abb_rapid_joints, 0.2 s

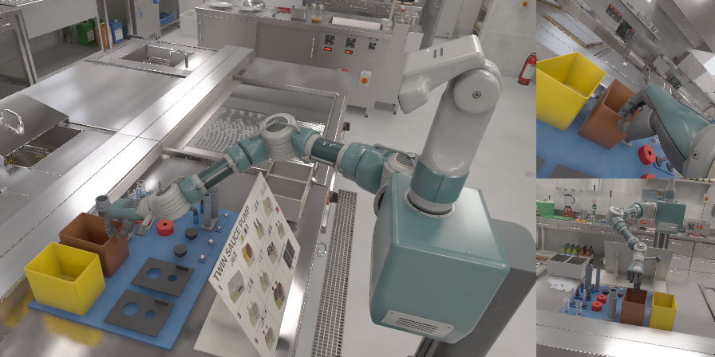R joints 84 31 -111 74 22 -40 92, 754 -126 134, 36 0 -93, 93 -2 36, 2, tips 16 37 124, 23 54 125, 7 54 126, -10 42 56, -22 42 51. Torso joints 851. Base. Camera 215 557 892, 16 -81 -57, -97 -24 8
MoveAbsJ [83.9,31.1,-110.8,74.4,21.9,-40.1,92.0], vmax, fine, tool0;
g_MoveTo 1.6;
Set_thumb [15.7,37.3,123.7];
Set_index [22.9,54.1,125.2];
Set_middle [7.0,53.7,125.5];
Set_ring [-10.4,42.5,56.2];
Set_little [-21.9,41.7,51.3];
Set_torso [850.7];
Set_base [0.0,0.0,0.0];

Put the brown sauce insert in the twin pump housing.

MoveAbsJ [83.9,31.1,-110.8,74.4,21.8,-40.1,92.1], vmax, fine, tool0;
g_MoveTo 5.1;
Set_thumb [15.7,35.3,122.7];
Set_index [22.9,57.1,124.2];
Set_middle [7.0,56.7,124.5];
Set_ring [-10.6,42.8,56.0];
Set_little [-21.4,41.5,51.6];
Set_base [0.1,0.2,0.0];
